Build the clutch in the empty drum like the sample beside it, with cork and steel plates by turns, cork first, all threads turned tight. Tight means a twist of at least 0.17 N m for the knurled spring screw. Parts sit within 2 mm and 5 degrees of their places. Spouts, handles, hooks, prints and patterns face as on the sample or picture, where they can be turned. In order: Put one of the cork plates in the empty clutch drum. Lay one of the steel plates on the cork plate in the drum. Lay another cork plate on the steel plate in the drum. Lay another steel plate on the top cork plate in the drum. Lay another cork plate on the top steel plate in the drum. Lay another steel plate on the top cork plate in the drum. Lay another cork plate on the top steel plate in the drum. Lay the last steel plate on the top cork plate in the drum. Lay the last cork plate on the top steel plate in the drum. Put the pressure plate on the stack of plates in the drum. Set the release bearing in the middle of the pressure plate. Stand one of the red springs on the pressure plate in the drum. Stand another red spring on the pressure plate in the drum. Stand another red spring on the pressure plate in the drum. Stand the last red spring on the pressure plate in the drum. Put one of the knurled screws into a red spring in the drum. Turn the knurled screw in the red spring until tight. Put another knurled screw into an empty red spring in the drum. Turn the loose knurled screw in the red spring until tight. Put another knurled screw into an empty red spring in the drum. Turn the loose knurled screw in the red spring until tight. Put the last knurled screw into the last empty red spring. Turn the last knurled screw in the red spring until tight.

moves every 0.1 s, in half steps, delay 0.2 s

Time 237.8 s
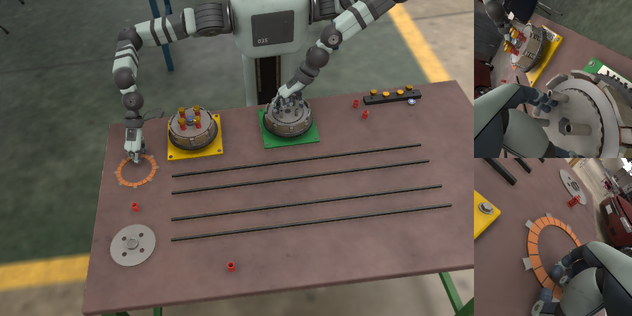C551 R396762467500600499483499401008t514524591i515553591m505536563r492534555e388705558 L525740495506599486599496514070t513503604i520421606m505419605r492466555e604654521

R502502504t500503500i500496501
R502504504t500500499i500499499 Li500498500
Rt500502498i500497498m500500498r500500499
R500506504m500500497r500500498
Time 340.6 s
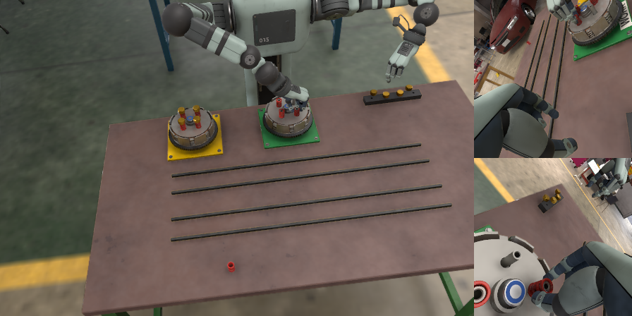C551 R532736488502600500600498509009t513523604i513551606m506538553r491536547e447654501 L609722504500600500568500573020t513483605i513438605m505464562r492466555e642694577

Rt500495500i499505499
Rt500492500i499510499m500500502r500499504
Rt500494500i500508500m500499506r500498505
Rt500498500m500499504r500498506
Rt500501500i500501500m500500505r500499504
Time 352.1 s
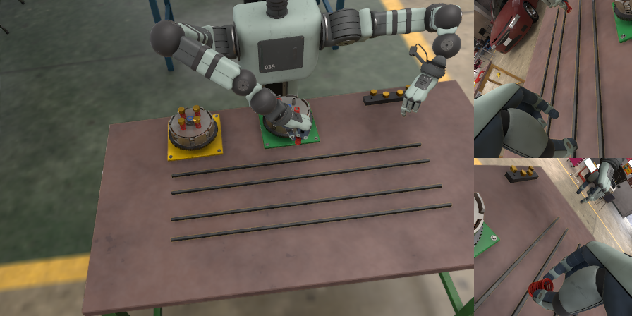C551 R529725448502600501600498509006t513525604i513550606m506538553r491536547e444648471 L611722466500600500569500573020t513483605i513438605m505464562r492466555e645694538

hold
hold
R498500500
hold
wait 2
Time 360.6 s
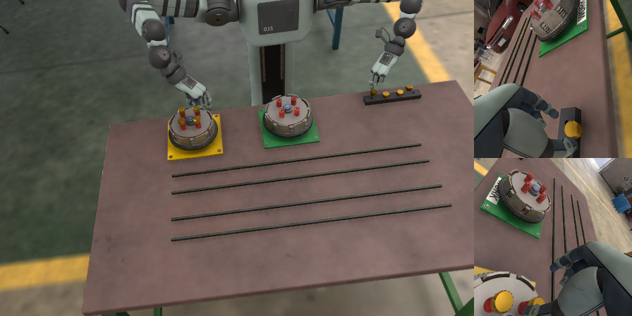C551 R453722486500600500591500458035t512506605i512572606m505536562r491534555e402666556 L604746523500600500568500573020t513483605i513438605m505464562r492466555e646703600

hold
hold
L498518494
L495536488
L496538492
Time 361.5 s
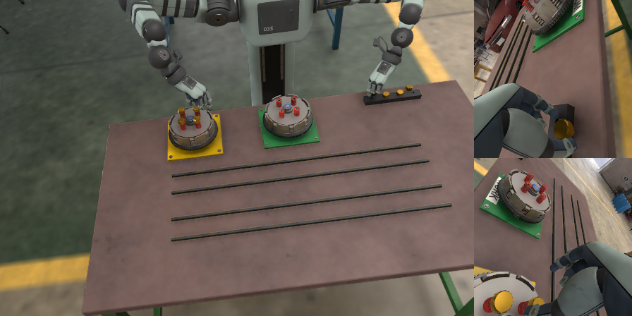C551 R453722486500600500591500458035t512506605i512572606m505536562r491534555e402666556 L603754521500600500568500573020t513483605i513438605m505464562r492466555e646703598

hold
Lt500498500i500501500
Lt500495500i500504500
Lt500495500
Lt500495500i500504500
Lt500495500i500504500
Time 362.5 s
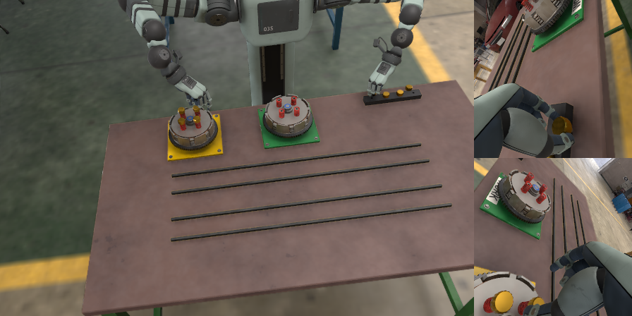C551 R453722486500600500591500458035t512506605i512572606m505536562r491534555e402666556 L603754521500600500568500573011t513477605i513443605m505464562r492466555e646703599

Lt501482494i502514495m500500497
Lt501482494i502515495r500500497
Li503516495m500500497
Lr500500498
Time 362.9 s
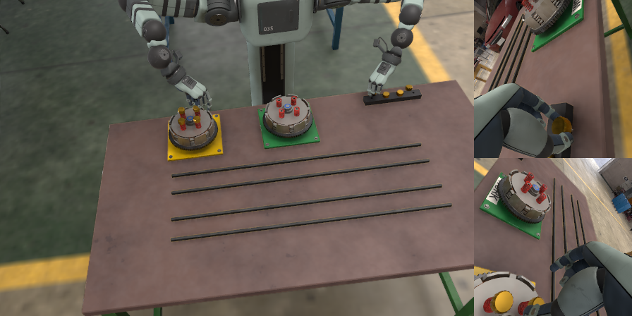C551 R453722486500600500591500458035t512506605i512572606m505536562r491534555e402666556 L603754521500600500568500573009t513475604i513445605m505464560r492466554e646703599

Lt502483495m500500497r500500498
Lr500500498
hold
Lm500500498r500500498
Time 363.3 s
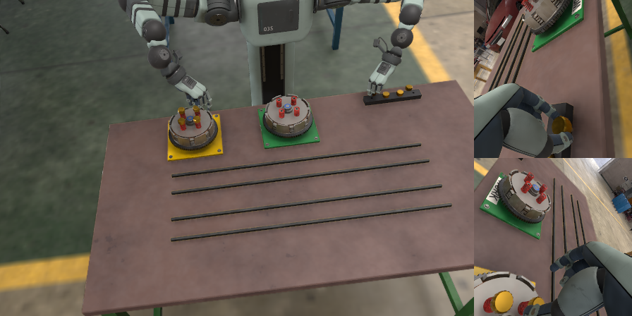C551 R453722486500600500591500458035t512506605i512572606m505536562r491534555e402666556 L603754521500600500568500573008t512475604i514445605m505464557r492466551e646703599

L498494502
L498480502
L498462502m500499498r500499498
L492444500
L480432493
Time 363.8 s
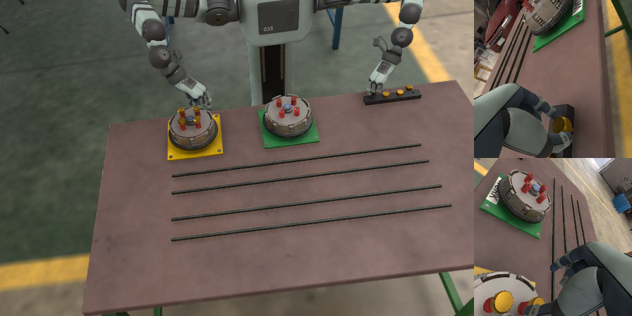C551 R453722486500600500591500458035t512506605i512572606m505536562r491534555e402666556 L603753521500600500568500573008t513475604i514444605m505464555r492466549e646703599

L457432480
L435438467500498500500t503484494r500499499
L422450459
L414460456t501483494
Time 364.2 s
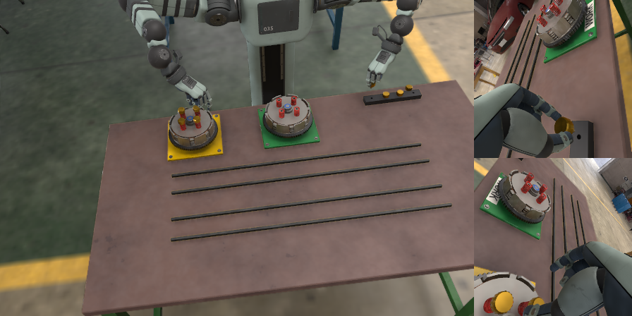C551 R453722486500600500591500458035t512506605i512572606m505536562r491534555e402666556 L598739519500600500568500573009t513475604i514444605m505463553r492465547e647697593

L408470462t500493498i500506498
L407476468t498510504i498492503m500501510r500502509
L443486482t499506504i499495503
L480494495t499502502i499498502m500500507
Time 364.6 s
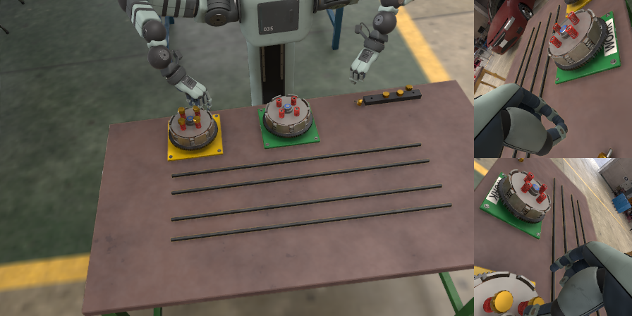C551 R453722485500600500591500458035t512506605i512572606m505536562r491534555e402666556 L580730510500600500567500574000t514464601i515455602m505463553r492464546e645678574

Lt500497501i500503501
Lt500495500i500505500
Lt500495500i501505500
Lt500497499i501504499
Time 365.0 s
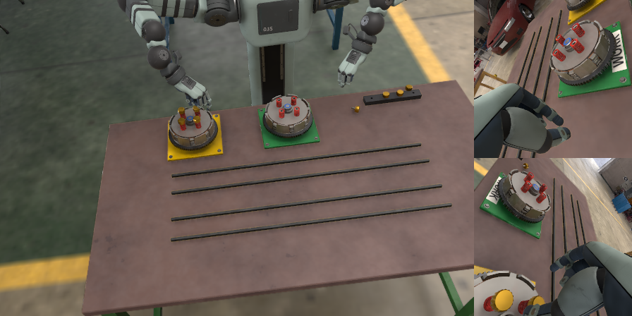C551 R453722486500600500591500458035t512506605i512572606m505536562r491534555e402666556 L572729507500600500567500574000t513468604i513451606m505464562r492466555e641672568

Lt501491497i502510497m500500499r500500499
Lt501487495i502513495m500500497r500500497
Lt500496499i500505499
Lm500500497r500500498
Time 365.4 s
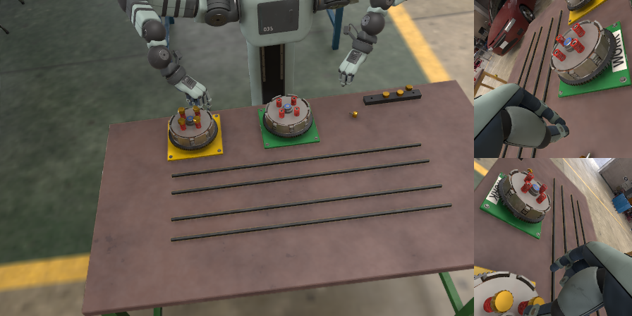C551 R453722486500600500591500458035t512506605i512572606m505536562r491534555e402666556 L572729507500600500567500574000t513465604i514456606m505464562r492466555e642673568

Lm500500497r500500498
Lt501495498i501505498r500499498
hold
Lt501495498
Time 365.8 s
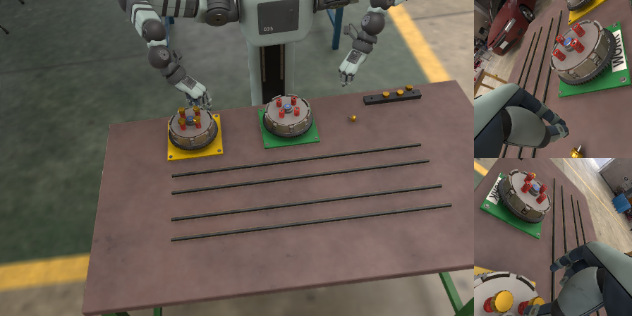C551 R453722486500600500591500458035t512506605i512572606m505536562r491534555e402666556 L572729507500600500567500574000t512465605i514456606m505463558r492466552e642673568

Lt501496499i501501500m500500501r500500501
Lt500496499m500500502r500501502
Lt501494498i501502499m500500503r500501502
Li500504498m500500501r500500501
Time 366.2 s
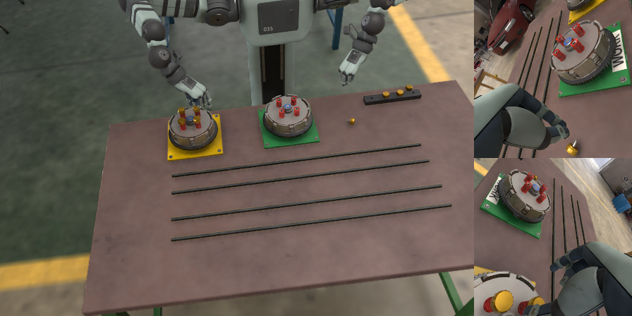C551 R453722486500600500591500458035t512506605i512572606m505536562r491534555e402666556 L572729507500600500567500574000t512466605i515458605m505464557r492465551e642673568

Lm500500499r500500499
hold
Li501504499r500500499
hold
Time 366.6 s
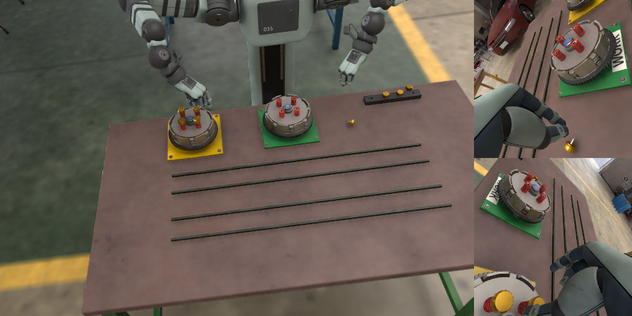C551 R453722486500600500591500458035t512506605i512572606m505536562r491534555e402666556 L572729507500600500567500574000t512465604i514456605m505464559r492466552e642673568

hold
L512510491504492508500t500498499i500502499
L525522481507484516500t500508500i499493501m500500502r500500502
L529528477509480520500t500518500i498483501m500500504r500500503
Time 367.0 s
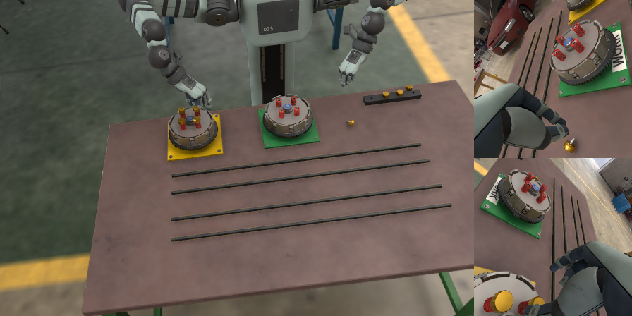C551 R453722486500600500591500458035t512506605i512572606m505536562r491534555e402666556 L572729507499600500567501574000t512465604i515456606m505464558r492466551e642673568

L529526479509480522500t500520500i498481500m500500504r500500504
L527524481511478524500t500514500
L525524483511478524500t500506500
L525522483509478524500
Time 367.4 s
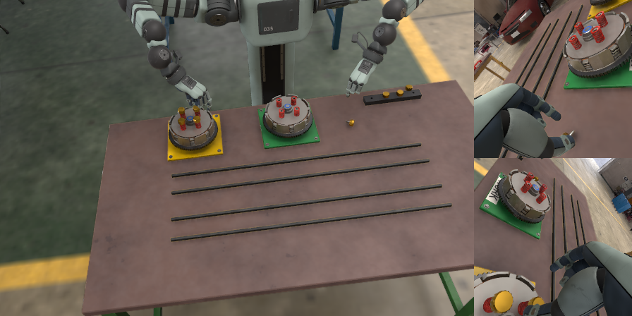C551 R453722486500600500591500458035t512506605i512572606m505536562r491534555e402666556 L578735502483598506555504583018t512482604i513439606m505464562r492466555e644679571

L525520483509478524500
L523520483511476524500i500501500
L523522485511478522500
L523522485511478522500t500499500
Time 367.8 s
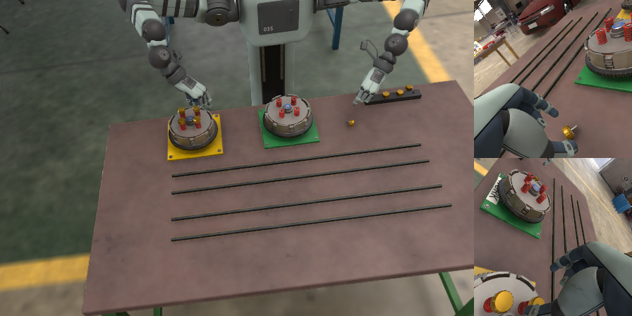C551 R453722486500600500591500458035t512506605i512572606m505536562r491534555e402666556 L582739498463593509539506592023t512485604i513436606m505464562r492466556e646685574

L521524483509478524500
L517530485509478524500
L513534487511478522500
L500534490509480520500
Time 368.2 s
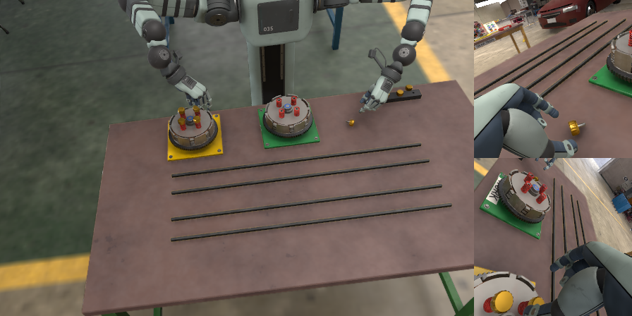C551 R453722486500600500591500458035t512506605i512572606m505536562r491534555e402666556 L586744494446584509522504597022t512485604i513437606m505464562r492466556e646688576

L488532495505484516500
L490518500504492508500
L496506502
hold
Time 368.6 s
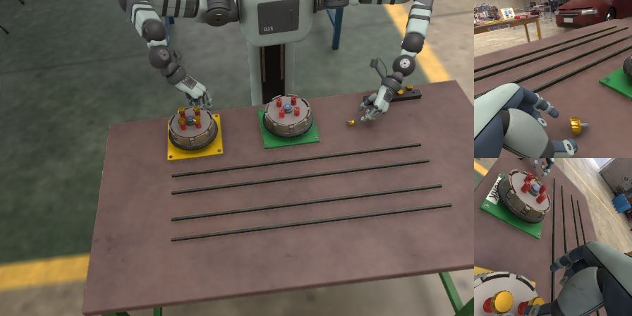C551 R453722486500600500591500458035t512506605i512572606m505536562r491534555e402666556 L586752492434575506509500600022t512484604i513437606m505464562r492466556e646691575

hold
L494502494500514502500
L489508485500526506500
L489510484500532506500
L489510485500532504500
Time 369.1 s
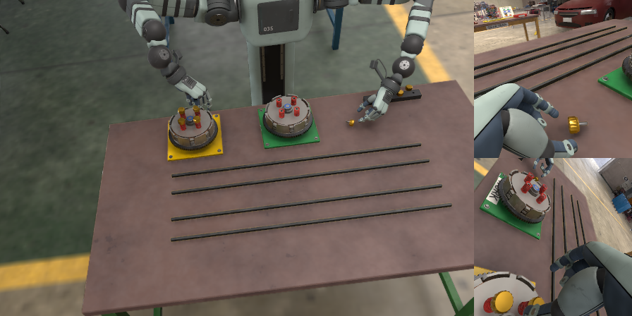C551 R453722486500600500591500458035t512506605i512572606m505536562r491534555e402666556 L585752491433574511516500599022t512484604i513437606m505464562r492466556e645690569

L484512491502528504500
L482516497502522504500
L482518503500512502500
L484516507
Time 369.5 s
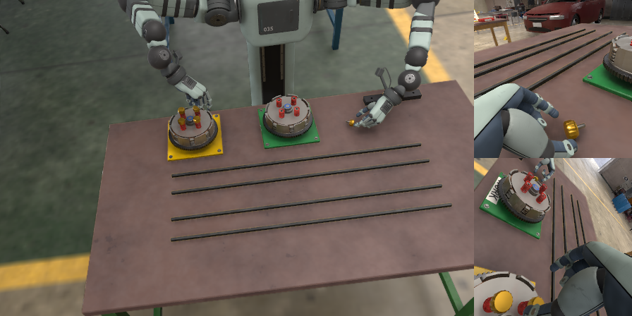C551 R453722485500600500591500458035t512506605i512572606m505536562r491534555e402666556 L582755488434571525535500594022t512484604i513437606m505464562r492466556e642689561

hold
L498502504
hold
hold
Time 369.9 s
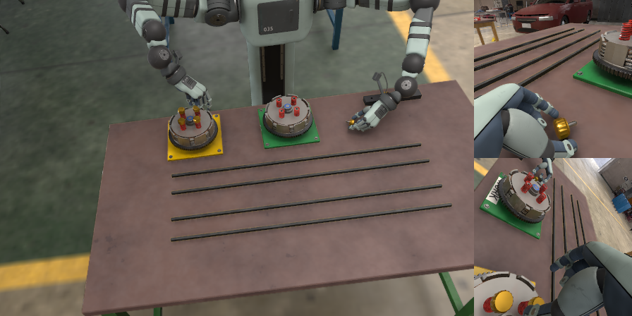C551 R453722486500600500591500458035t512506605i512572606m505536562r491534555e402666556 L579758489435571529540500592022t512484604i513437606m505464562r492466556e641690557

Lt500499500i500503499
Lt500496500i500507499
Lt500496500i500506500
Lt500496500
Lt500496500i500504500
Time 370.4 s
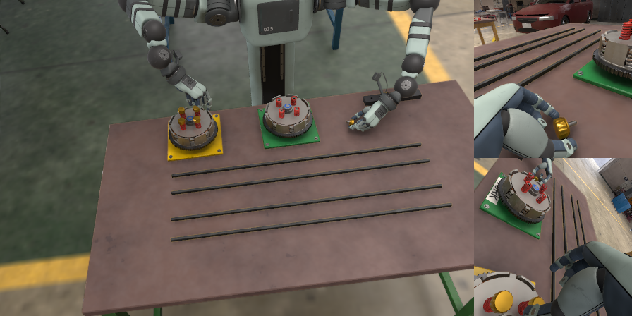C551 R453722486500600500591500458035t512506605i512572606m505536562r491534555e402666556 L579758489435571528540500592018t512482604i513441605m505464562r492466556e641690557

Lt500496500i500505500
Lt500496500i500505500
Lt500499500i500502500
Lt501493498i501507497m500500499r500500499
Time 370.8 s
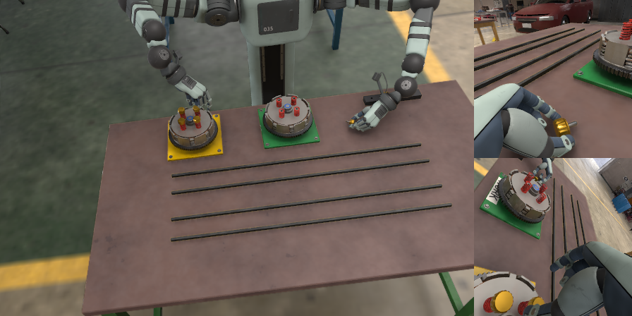C551 R453722486500600500591500458035t512506605i512572606m505536562r491534555e402666556 L579758489435571528540500592012t512479604i513445606m505464562r492466556e641690557

Lt501487496i502513495m500500497r500500497
Lt502483495i503516494
Lm500500497r500500498
Lm500500497r500500498
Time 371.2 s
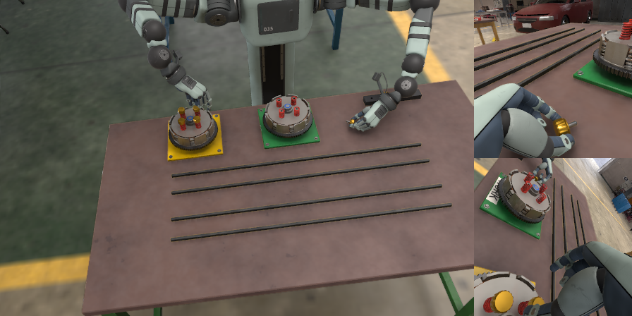C551 R453722486500600500591500458035t512506605i512572606m505536562r491534555e402666556 L579758489435571528540500592010t513478604i513447605m505464560r492466554e641690557

Lr500500498
Lm500500497r500500498
L500496502
L500480502m500500497r500500498
L500462502
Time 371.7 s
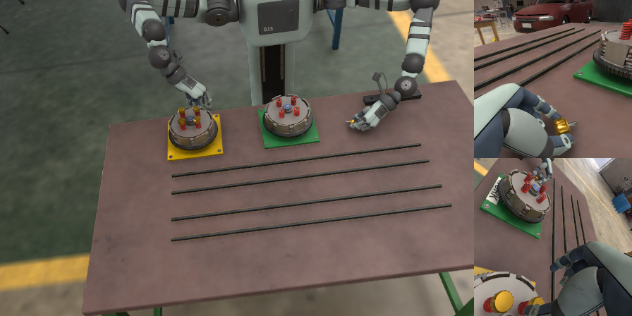C551 R453722486500600500591500458035t512506605i512572606m505536562r491534555e402666556 L579758489435571528540500592010t513477604i514447605m506463556r492466551e641690557

L496440502498500498500
L492426502496502496500t502484495m500499499r500499498
L478414501491504488500e501472512
L462412500485506479500e496464504
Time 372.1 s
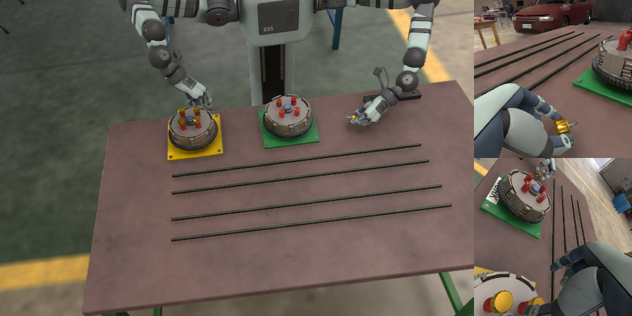C551 R453722486500600500591500458035t512506605i512572606m505536562r491534555e402666556 L579751489436571528540500592010t513477604i514447605m506463554r492466549e641687559

L454426502481508475500
L450444502479508473500
L448458502479508471500
L448466502479508471500
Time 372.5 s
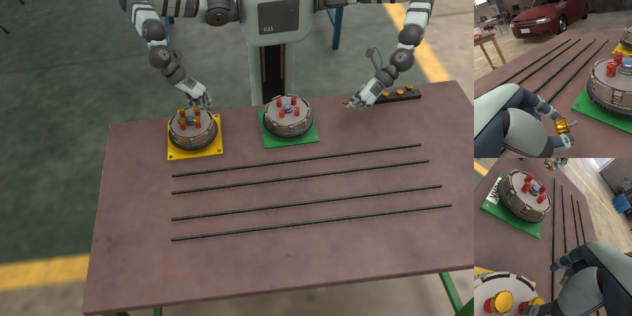C551 R453722486500600500591500458035t512506605i512572606m505536562r491534555e402666556 L571732489449583521545504589010t513477604i514447605m506463553r492465547e640677560

L450474502479508471500
L450480504479508471500
L448482504477508473500
L450484502477508473500
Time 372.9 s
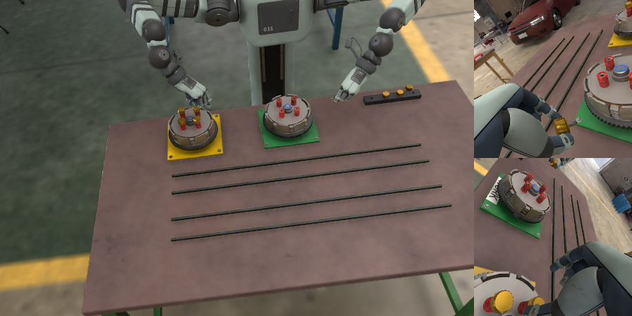C551 R453722486500600500591500458035t512506605i512572606m505536562r491534555e402666556 L562727488467594511550507586010t513477604i514447605m506463553r492465547e636670556

L450488502479508471500
L450492504479508471500
L450494504479508473500
L450494504479508473500e430460463
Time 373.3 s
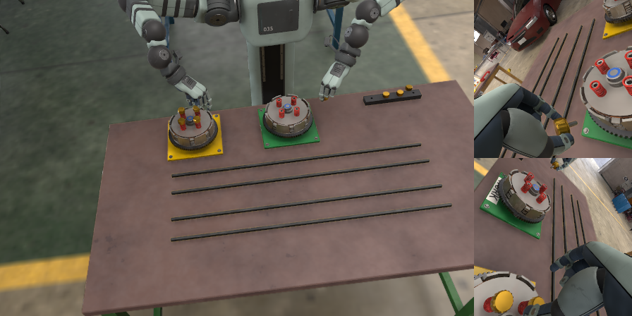C551 R453722486500600500591500458035t512506605i512572606m505536562r491534555e402666556 L551724488489599497557509581010t513477604i514447605m506462553r492465547e626659549

L450496504479508471500
L450500504479508471500
L452502502477508471500
L452502502477508473500
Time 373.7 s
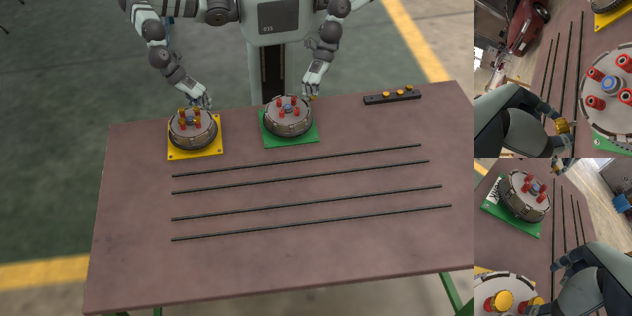C551 R453722486500600500591500458035t512506605i512572606m505536562r491534555e402666556 L540723488509598481564509576010t513477604i514447605m506462553r492465547e610649541

L452502504479508473500
L452504504479508471500
L452508504479508471500
L452510502479508473500
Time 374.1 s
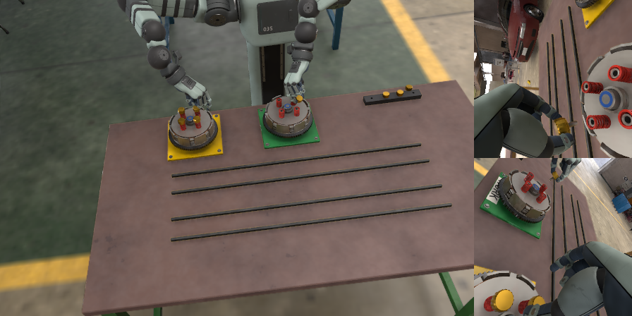C551 R452722486500600500591500458035t512506605i512572606m505536562r491534555e402666556 L530724488528589465571506571010t513477604i514447605m506462553r492465547e587641537

L458514502479506475500
L466516503483506479500t503484495r500499499
L480508503491504488500
hold
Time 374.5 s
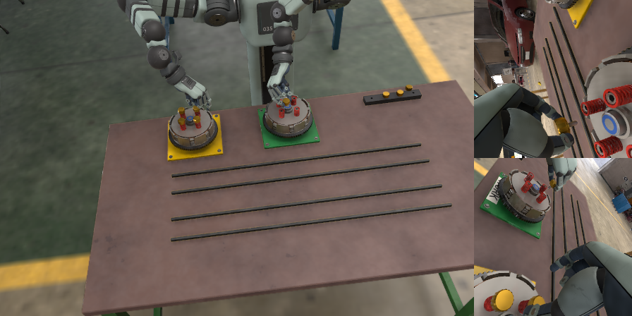C551 R452722486500600500591500458035t512506605i512572606m505536562r491534555e402666556 L520726487542575450575502566010t513477604i514447605m506462553r492465547e563640537

hold
hold
hold
hold
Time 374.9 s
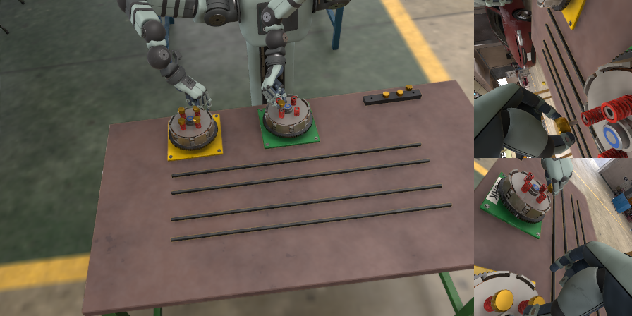C551 R453722486500600500591500458035t512506605i512572606m505536562r491534555e402666556 L517727487546571446576500565010t514477604i514447605m506462553r492464547e556641538

L502500502
hold
hold
hold
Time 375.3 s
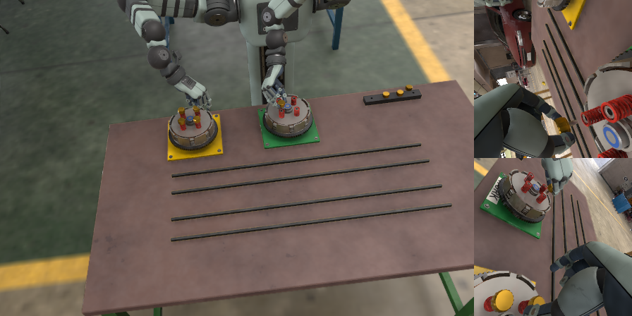C551 R452722486500600500591500458035t512506605i512572606m505536562r491534555e402666556 L517727487546571446576500565010t514477604i514447605m506463553r492464547e556641538

L502500504
L502504504502500500500
L500506504
L500506502504500500500
L502508502
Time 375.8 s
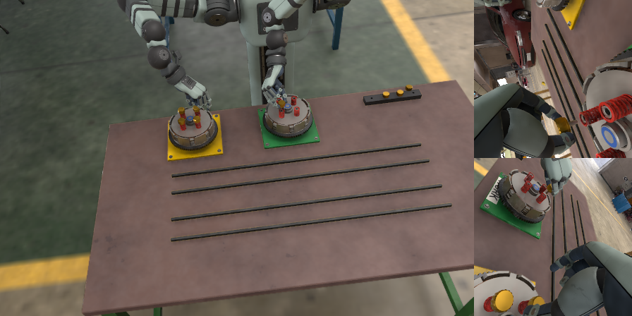C551 R453722486500600500591500458035t512506605i512572606m505536562r491534555e402666556 L517728487546571446576500565010t514477604i514447605m506463553r492464547e556642538

L502508502
L502508502e500512490
L502508502
L502508502
